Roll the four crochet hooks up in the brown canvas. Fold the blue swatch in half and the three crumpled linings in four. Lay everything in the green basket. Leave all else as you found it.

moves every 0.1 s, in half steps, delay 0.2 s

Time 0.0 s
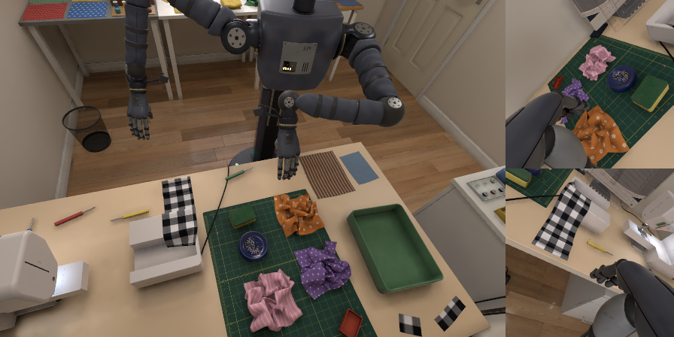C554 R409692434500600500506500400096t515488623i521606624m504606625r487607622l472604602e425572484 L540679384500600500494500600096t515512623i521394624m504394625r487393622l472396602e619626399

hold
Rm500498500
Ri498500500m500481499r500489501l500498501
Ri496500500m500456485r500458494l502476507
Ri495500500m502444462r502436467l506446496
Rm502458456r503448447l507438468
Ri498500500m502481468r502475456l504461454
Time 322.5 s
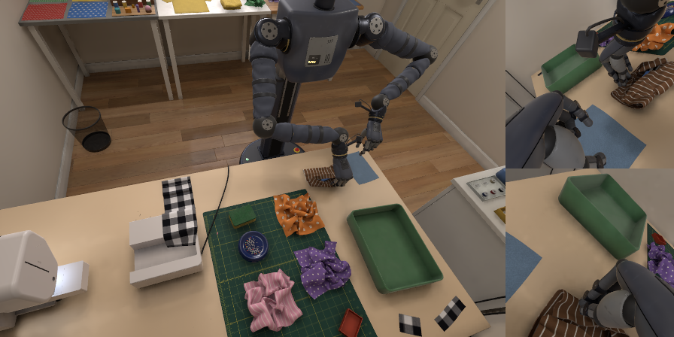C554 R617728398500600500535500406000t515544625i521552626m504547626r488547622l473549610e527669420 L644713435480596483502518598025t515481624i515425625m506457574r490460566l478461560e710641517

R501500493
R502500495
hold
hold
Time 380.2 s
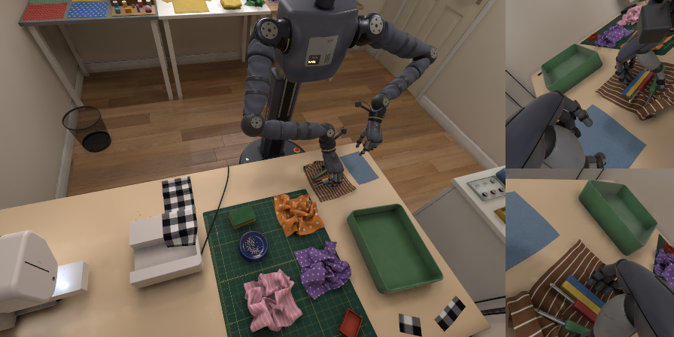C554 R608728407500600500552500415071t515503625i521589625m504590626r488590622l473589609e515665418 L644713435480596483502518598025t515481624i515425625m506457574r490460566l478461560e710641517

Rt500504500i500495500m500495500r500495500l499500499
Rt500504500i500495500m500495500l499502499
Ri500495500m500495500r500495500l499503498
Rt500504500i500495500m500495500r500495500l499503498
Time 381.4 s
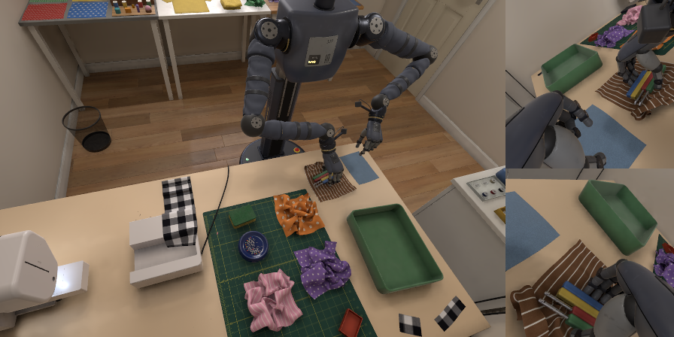C554 R608728407500600500552500415049t515509625i521572626m504573626r488572622l472590609e515665418 L644713435480596483502518598025t515481624i515425625m506457574r490460566l478461560e710641517

Rr500498499
Rt500506500m500498500r500498499
Rt500506500i500498500m500498500r500498499
Rr500499500
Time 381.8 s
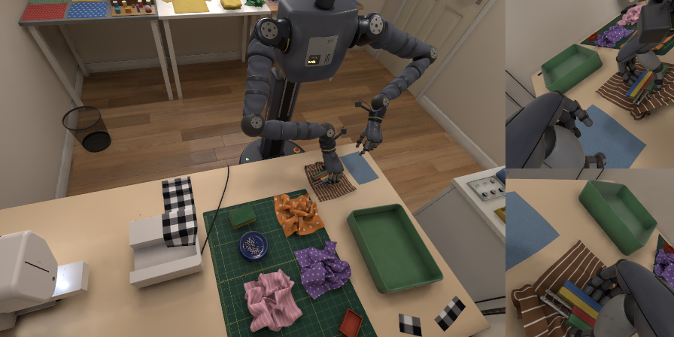C554 R608728407500600500552500415047t515510624i521572625m504571625r487570622l472590609e515665418 L644713435480596483502518598025t515481624i515425625m506457574r490460566l478461560e710641517

Ri500497500
Rt500506500
hold
Rm500498500
hold
Rt500507500
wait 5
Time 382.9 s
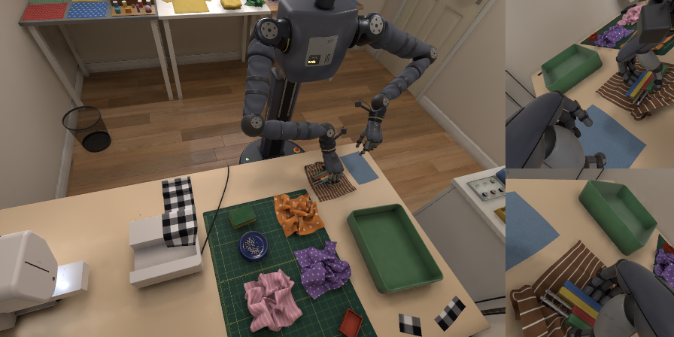C554 R608728407500600500552500415046t515510624i521572625m504571626r487570622l472590609e515665418 L644713435480596483502518598025t515481624i515425625m506457574r490460566l478461560e710641517

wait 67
R500498500
R500496500
R500494500
R499492503m500497499
R497494504500502500500
R497496506500506500500
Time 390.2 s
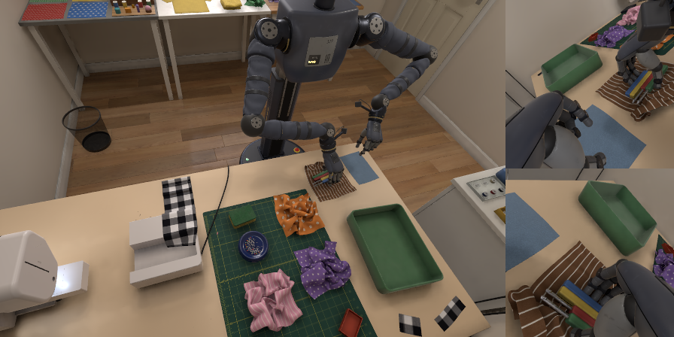C554 R608727407500600500552500415046t515510624i521572626m504571626r487570622l472590609e515665418 L644713435480596483502518598025t515481624i515425625m506457574r490460566l478461560e710641517

R497498506500508500500
R497498508500506500500
R495500507500506500500
R495500507500506500500
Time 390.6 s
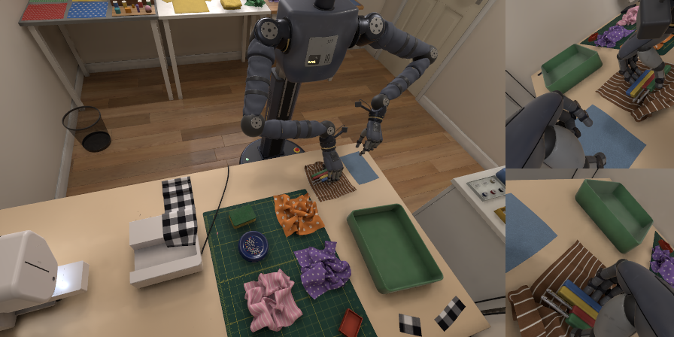C554 R607727409500600500548500412046t515510624i521572626m504571626r487570622l472590609e515666418 L644713435480596483502518598025t515481624i515425625m506457574r490460566l478461560e710641517

R495500507500508500500
R495500507500508500500
R495500507500508500500
R498502505500506500500
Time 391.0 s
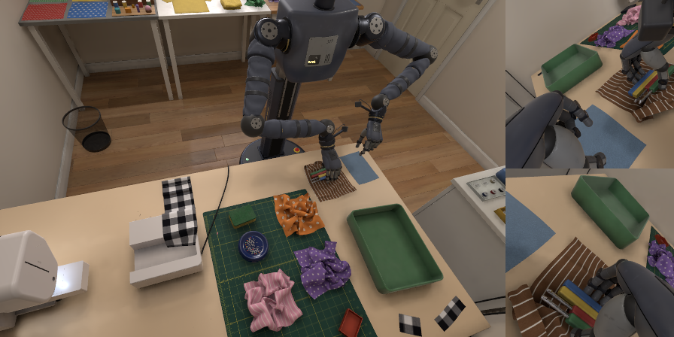C554 R606727410500600500543500410046t515510624i521572626m504571626r487570622l472590609e515667419 L644713435480596483502518598025t515481624i515425625m506457574r490460566l478461560e710641517

R499504503500504500500
R500504500e503498496
R500504500
R500504500
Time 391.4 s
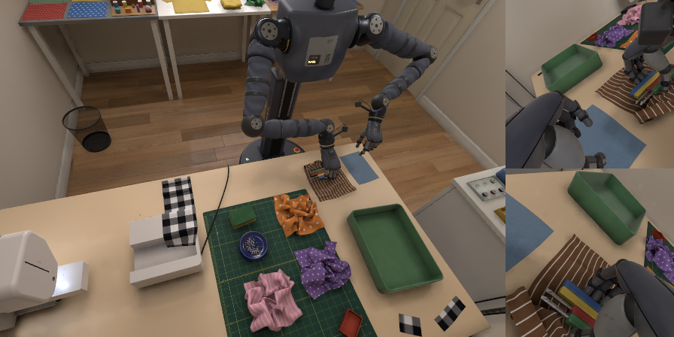C554 R606727411500600500540500408046t515510624i521572626m504571626r487570622l472590609e516668420 L644713435480596483502518598025t515481624i515425625m506457574r490460566l478461560e710641517

hold
hold
hold
hold
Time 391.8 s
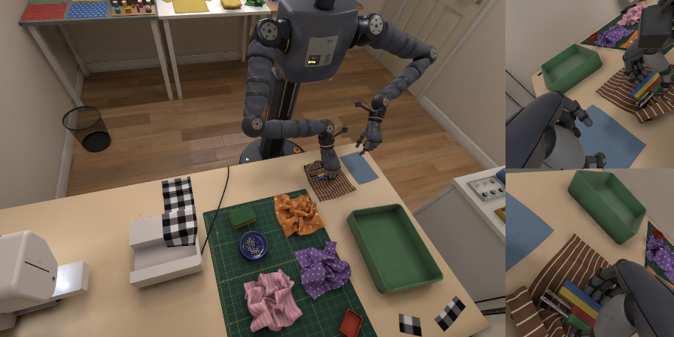C554 R606728411500600500540500408046t515510624i521572626m504571626r487569622l472590609e516668420 L644713435480596483502518598025t515481624i515425625m506457574r490460566l478461560e711641517

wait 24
Rt500505500i500500499m500501500r500502500l500499500
Rt500503500i500506500m500507500r500507500l500497500
Rt500501500i500510500m500511500r500511500l500497500
Ri500510500m501511499r500511500
Ri500506500m501506500l500498500
Rt499499500i500502500
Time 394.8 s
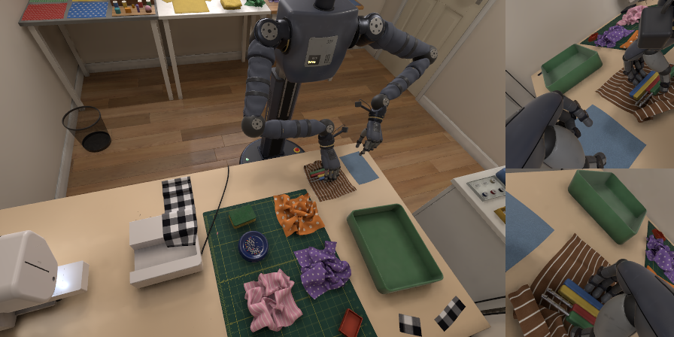C554 R606728411500600500540500408055t515511625i521581625m504581626r487580622l472587609e516668420 L644713435480596483502518598025t515481624i515425625m506457574r490460566l478461560e711641517

hold
hold
hold
hold
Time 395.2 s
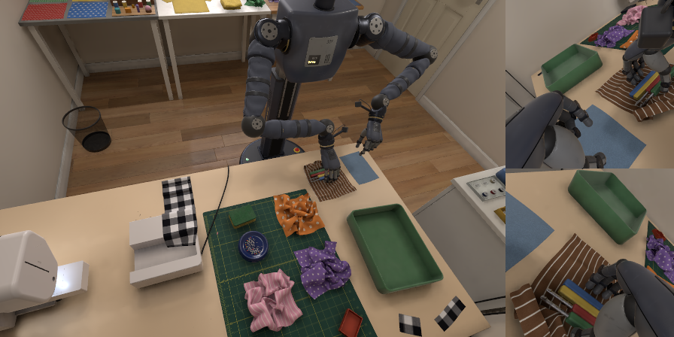C554 R606728411500600500540500408058t515510625i521583625m504583626r487583622l472585609e516668420 L644713435480596483502518598025t515481624i515425625m506457574r490460566l478461560e711641517

hold
hold
Rt500501500
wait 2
R500494500
R500488500
R500486500
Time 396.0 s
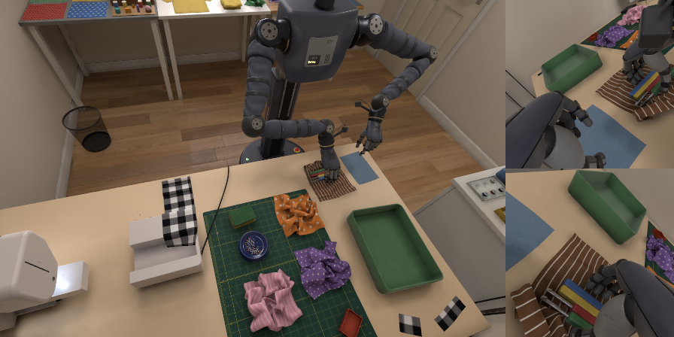C554 R606728411500600500540500408057t515511625i521583625m504583626r487583622l472585609e516668420 L644713435480596483502518598025t515481624i515425625m506457574r490460566l478461560e711641517

R500486500
R500486500
R500486500
R500490500
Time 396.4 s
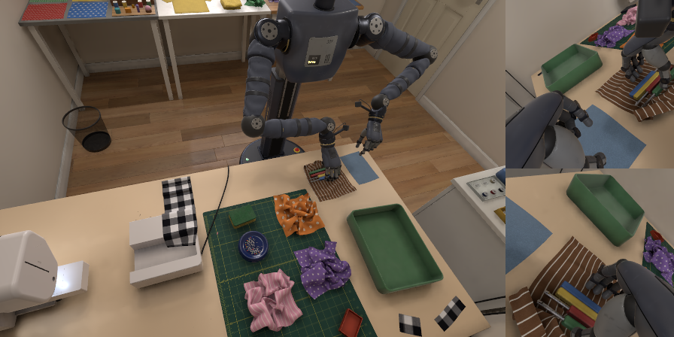C554 R606725411500600500540500408057t515511625i521583625m504583626r487583622l472585609e516667419 L644713435480596483502518598025t515481624i515425625m506457574r490460566l478461560e711641517

hold
hold
hold
R502500499500502500500t500505500i500495500m500495500r500495500l500495500
R506498499
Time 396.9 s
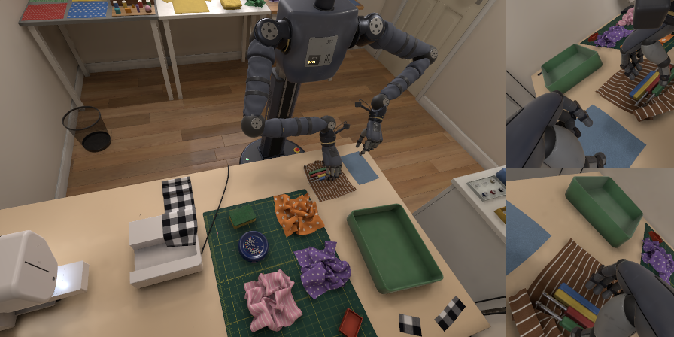C554 R606723411500600500540500408057t515511625i521583625m504583626r487583622l472585609e516667419 L644713435480596483502518598025t515481624i515425625m506457574r490460566l478461560e711641517

R512496501500504500500i500495500m500495500r500495500l500495500
R515496499500504500500t500502500i500499500m500499500
R517498498500506500500t501511498i500494499m500496499
R521498498500508500500t500503500i500498500m500498500
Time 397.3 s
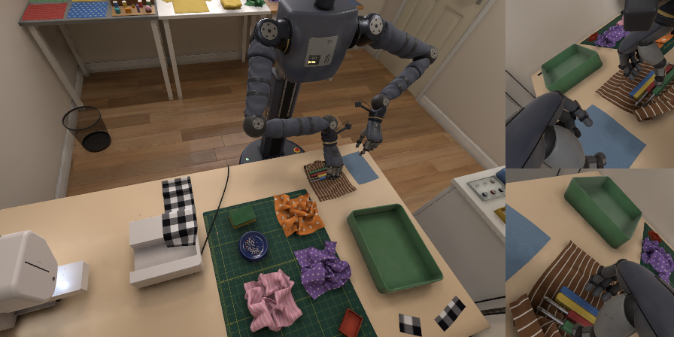C554 R608723410500600500538500407047t515516625i521578625m504578626r487577622l472579609e518667419 L644713435480596483502518598025t515481624i515425625m506457574r490460566l478461560e711641517

R523500497500508500500t501510498i500493499m500496499
R522502495500506500500t499496501i500502501m499501500
R517506493500506500500i500502500e522498500
R515506494
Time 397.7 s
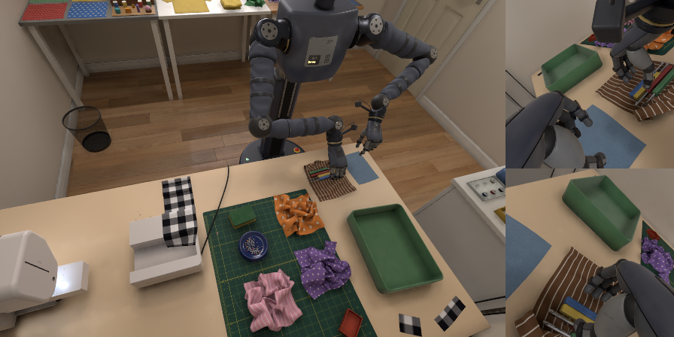C554 R612723410500600500533500406035t516524623i521573625m504575625r487577622l472579609e524668419 L644713435480596483502518598025t515481624i515425625m506457574r490460566l478461560e711641517

R511506494500502500500t500497500
R505504497500502500500
hold
R500500500
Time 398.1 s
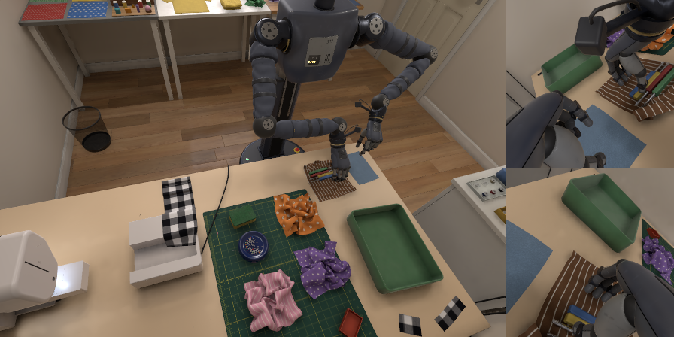C554 R615724409500600500531500405044t515518624i521576625m504577625r487577622l472579609e527668420 L644713435480596483502518598025t515481624i515425625m506457574r490460566l478461560e710641517

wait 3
R500502500
R500504500
R501504502
R501504502
R498506501
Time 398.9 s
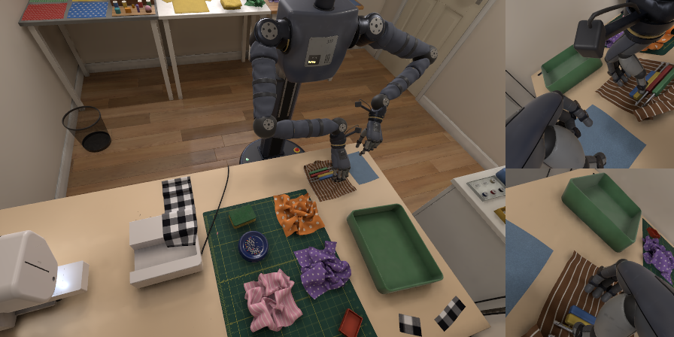C554 R615725409500600500531500405044t515517624i521576625m504577625r487577622l472579609e527669420 L644713435480596483502518598025t515481624i515425625m506457574r490460566l478461560e710641517

R498506501
R500506500
R501504497
R502502495
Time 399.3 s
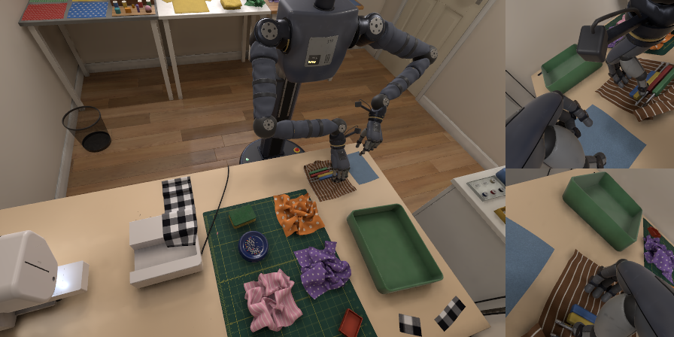C554 R615726409500600500531500405044t515517624i521576625m504577625r487577622l472579609e527669420 L644713435480596483502518598025t515481624i515425625m506457574r490460566l478461560e711641517

R502500495
R502500495
R501500493
R501500493
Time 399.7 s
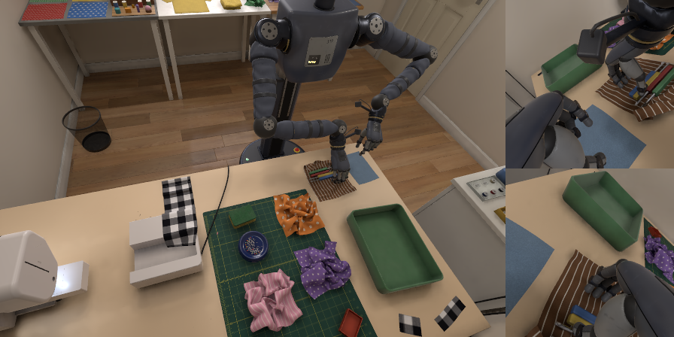C554 R615726408500600500531500405044t515517624i521576625m504577625r487577622l472579609e527669420 L644713435480596483502518598025t515481624i515425625m506457574r490460566l478461560e711641517

R502502495
R502504495
R502504495
R500506496t500501500
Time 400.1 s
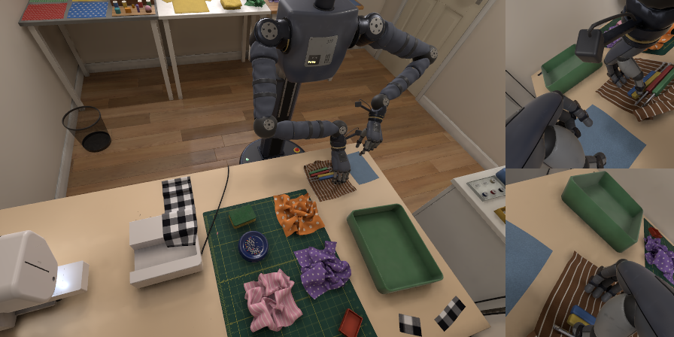C554 R616726407500600500531500405044t515517624i521576625m504577625r487577622l472579609e528669420 L644713435480596483502518598025t515481624i515425625m506457574r490460566l478461560e711641517

R501508497
R501508497
hold
R500502500
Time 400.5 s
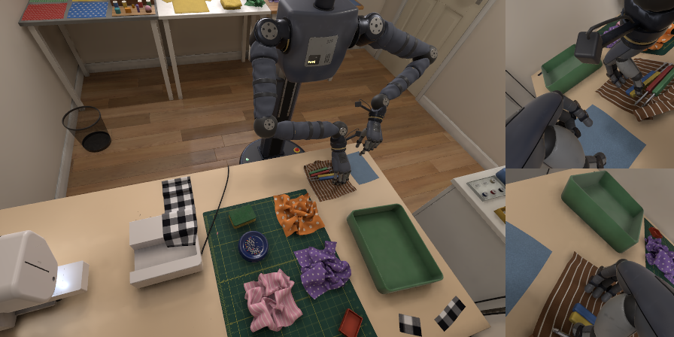C554 R616728406500600500531500405044t515517624i521576625m504577625r487577622l472579609e528669420 L644713436480596483502518598025t515481624i515425625m506457574r490460566l478461560e710641517

hold
hold
hold
Rt500505500i500496500m500495500r500494500l500495500
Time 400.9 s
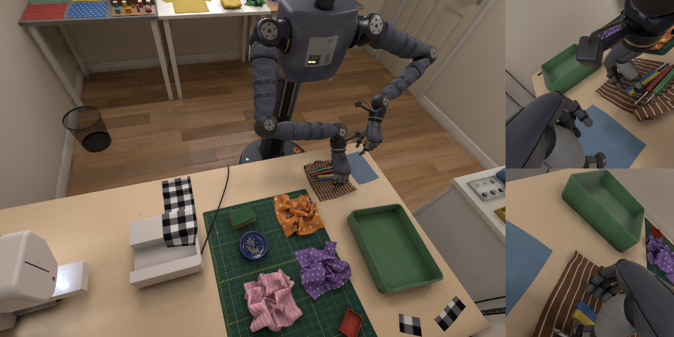C554 R616728406500600500531500405044t515517624i521576625m504577625r487577622l472579609e528669420 L644713435480596483502518598025t515481624i515425625m506457574r490460566l478461560e710641517

hold
Ri500496500r500494500l500495500
Rt500504500i500496500m500495500r500494500l500495500
Rt500504500i500496500m500495500r500494500l500495500
Rt500504500i500496500m500495500r500494500l500495500
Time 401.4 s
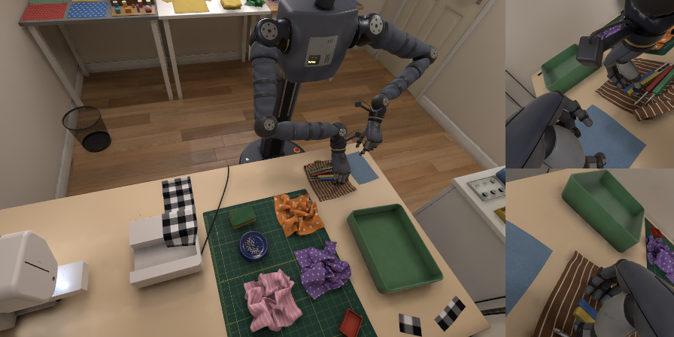C554 R616728406500600500531500405035t515522624i521572625m504572625r487571622l472574609e528669420 L644713435480596483502518598025t515481624i515425625m506457574r490460566l478461560e711641517

Rt500504500i500496500m500495500r500494500l500495500
Rt500504500i500496500m500495500r500494500l500495500
Rt500504500i500496500m500495500r500494500l500495500
Rt500499500i500501500m500495500r500494500l500495500
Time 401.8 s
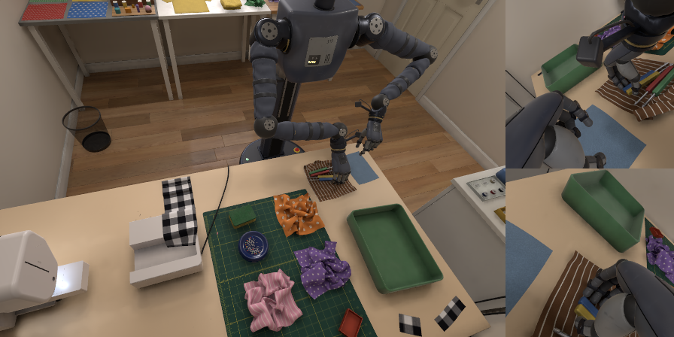C554 R616728406500600500531500405026t515525624i521568625m504566625r487564622l472568609e528669420 L644713435480596483502518598025t515481624i515425625m506457574r490460566l478461560e711641517

Rt500503499i500499500m501500500r500499499
Rt500508498i500497499m501500499r500501499
Rt500511498r500502500
Rt500509498i500496499m500498499
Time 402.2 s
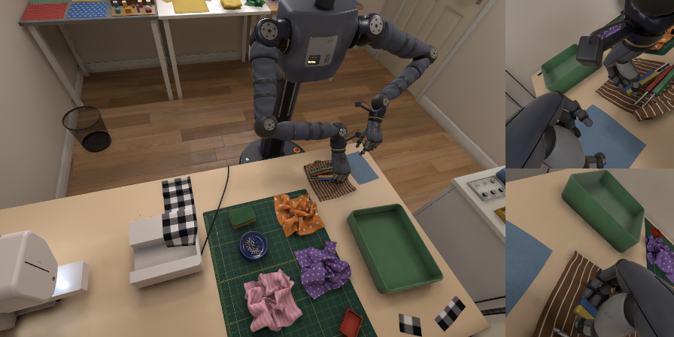C554 R616728406500600500531500405024t515526625i521567625m504563626r487559622l472562609e528669420 L644713435480596483502518598025t515481624i515425625m506457574r490460566l478461560e711641517

Rr500499500
Rt500507498m500497499r500497499
Rm500497499
Rt500507499
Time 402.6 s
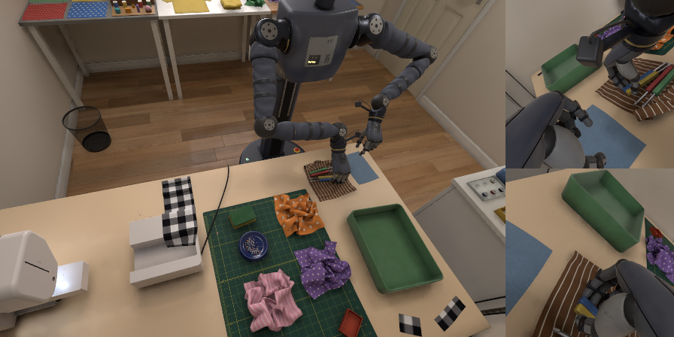C554 R616728406500600500531500405022t515528624i521567625m504564625r487560622l472562609e528669420 L644713435480596483502518598025t515481624i515425625m506457574r490460566l478461560e711641517

Rr501499500
hold
hold
hold
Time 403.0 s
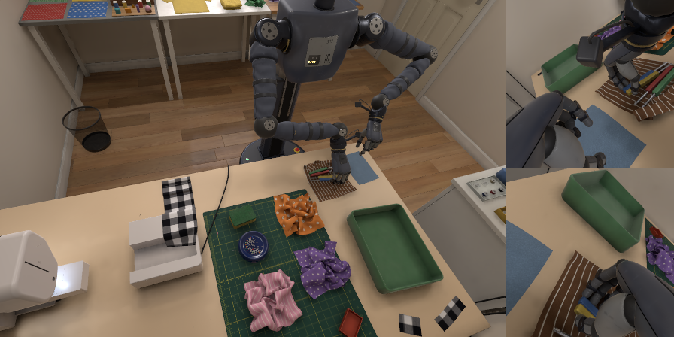C554 R616728406500600500531500405023t515527625i521566625m504563625r487560622l472562609e528669420 L644713435480596483502518598025t515481624i515425625m506457574r490460566l478461560e711641517

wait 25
Rt501508498
hold
hold
Rt500507498
hold
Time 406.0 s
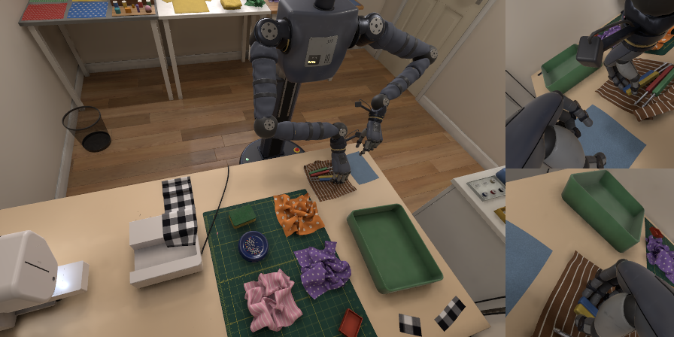C554 R616728406500600500531500405022t516528625i521567625m504563625r488560622l472562609e528669420 L644713435480596483502518598025t515481624i515425625m506457574r490460566l478461560e711641517

hold
hold
hold
hold
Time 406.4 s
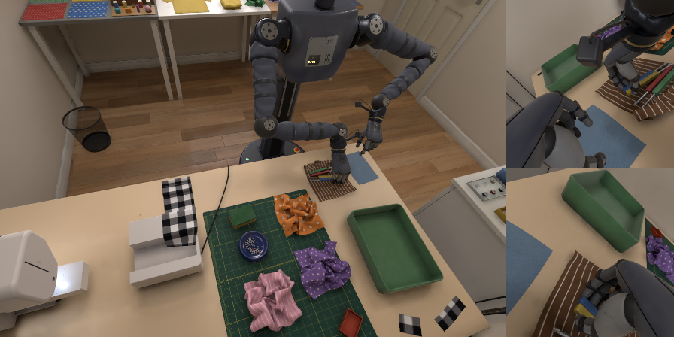C554 R616728406500600500531500405022t516527624i521566625m504563625r488560622l472562609e528669420 L644713435480596483502518598025t515481624i515425625m506457574r490460566l478461560e711641517

hold
hold
Rt499507498
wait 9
R500498500
R500496500
R500494500
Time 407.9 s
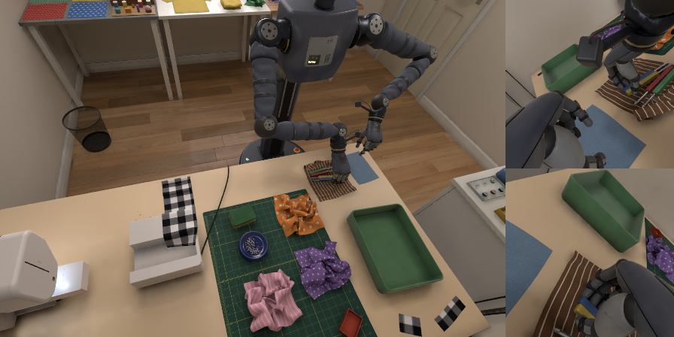C554 R616728406500600500531500405023t516527624i521566625m504563625r488560622l472562609e528669420 L644713435480596483502518598025t515481624i515425625m506457574r490460566l478461560e711641517

R500492500t500507499r500499499
R500490500
R500490500
R499490498
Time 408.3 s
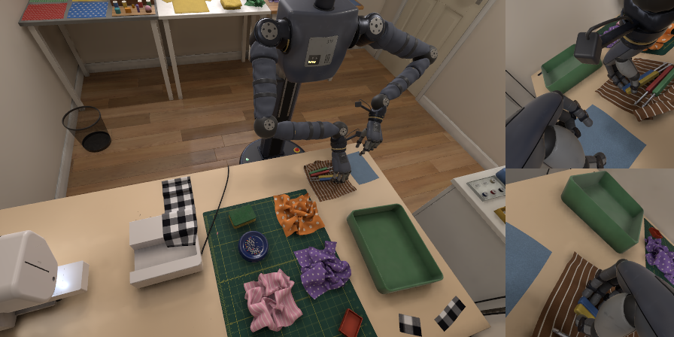C554 R616726406500600500531500405023t515527624i521566625m504563625r488559621l472562609e528669420 L644713435480596483502518598025t515481624i515425625m506457574r490460566l478461560e711641517

R499490498r499500500
R500490500
R500492500
R500492500
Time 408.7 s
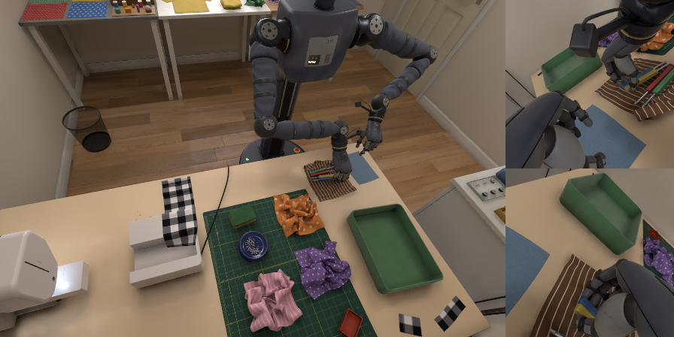C554 R616724405500600500531500405022t515527624i521566625m504563625r487559621l472562609e528668420 L644713435480596483502518598025t515481624i515425625m506457574r490460566l478461560e711641517

Rr501500500
R500496500
hold
hold
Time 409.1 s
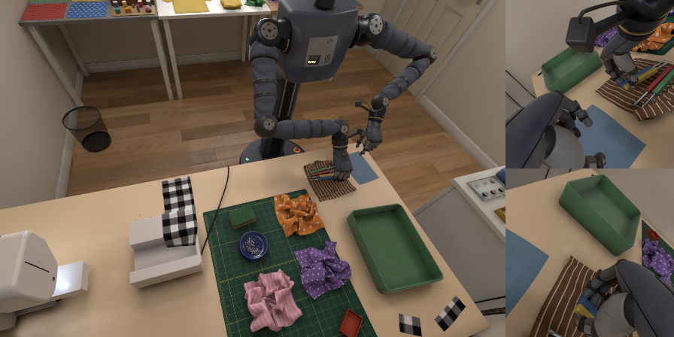C554 R616723405500600500531500405022t515527624i521566625m504563625r488559621l472562609e528668419 L644713435480596483502518598025t515481624i515425625m506457574r490460566l478461560e711641517

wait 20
Rt501507498
hold
hold
hold
Rt500507499
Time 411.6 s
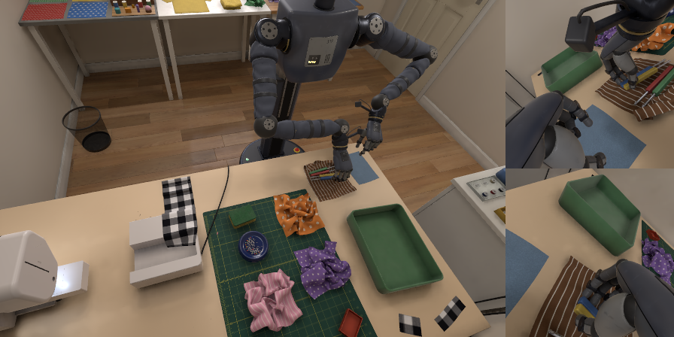C554 R616723405500600500531500405022t516527624i521566625m504563625r488559621l472562609e528668419 L644713435480596483502518598025t515481624i515425625m506457574r490460566l478461560e711641517

R499500503
R500498504499498503500
R499498507499496503500
R500498509499494503500
